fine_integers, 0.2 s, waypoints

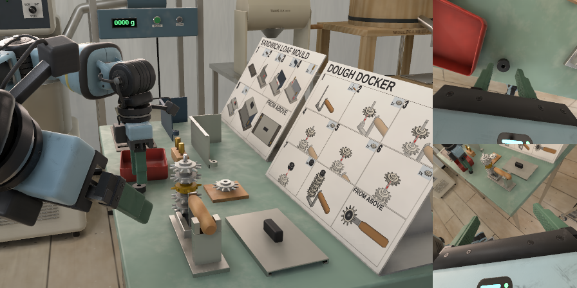R 466 -84 235, 26 71 -65, 92 -38 -5, 110. L 431 427 46, 0 -1 -100, 33 -94 1, 46. Camera 589 -498 434, 1 94 -33, 100 -1 -1
46645,-8429,23520,-20715,-13581,-9104,11000,43143,42677,4632,30882,5223,54,4574

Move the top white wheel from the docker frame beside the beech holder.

46646,-8459,23517,-20716,-13578,-9105,11000,44375,41067,8331,30994,3857,718,5074
